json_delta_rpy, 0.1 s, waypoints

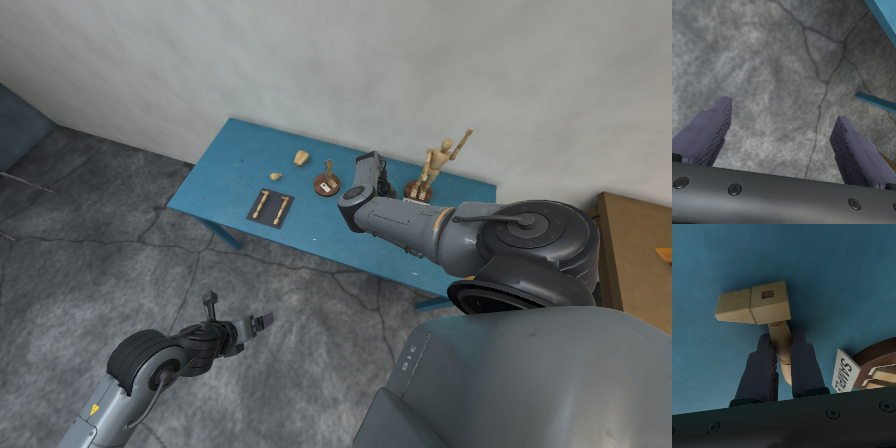R 254 -571 22, -41 -11 -90, 26 -96 0, 17. L 387 67 236, 1 -26 -97, -67 -72 18, 94. Base. Camera 193 -50 912, 22 -34 -91, -83 -55 0

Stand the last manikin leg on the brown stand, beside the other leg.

{"right": {"position": {"x": 1.3, "y": -0.4, "z": 35.3}, "grip": 0.01}, "left": {"position": {"x": 0.2, "y": 0.0, "z": 0.1}}, "base": {"forward": -0.1, "left": 0.8, "turn_left": 0.0}}
